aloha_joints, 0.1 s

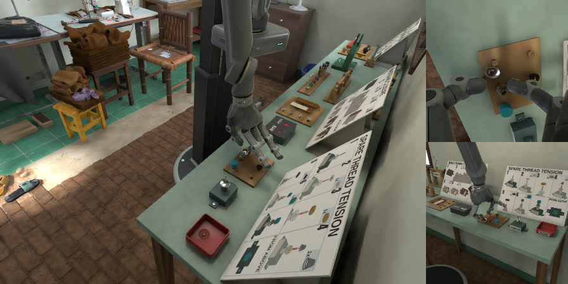R joints 64 44 21 126 -14 13 -44, 398 -250 49, 17 13 -98, 98 4 18, 30, tips 0 -28 158, 30 122 160, 0 25 161, -30 125 157. Torso joints 865. Camera 825 -748 603, -59 48 -65, 58 81 8
[1.119, 0.765, 0.367, 2.206, -0.246, 0.221, -0.770, 0.19, 0.000, -0.028, 0.158, 0.030, 0.122, 0.160, 0.000, 0.025, 0.161, -0.030, 0.125, 0.157, 0.865]

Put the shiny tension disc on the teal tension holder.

[1.103, 0.777, 0.355, 2.211, -0.235, 0.209, -0.752, 0.20, 0.000, -0.027, 0.158, 0.030, 0.125, 0.156, 0.000, 0.026, 0.160, -0.030, 0.125, 0.157, 0.866]
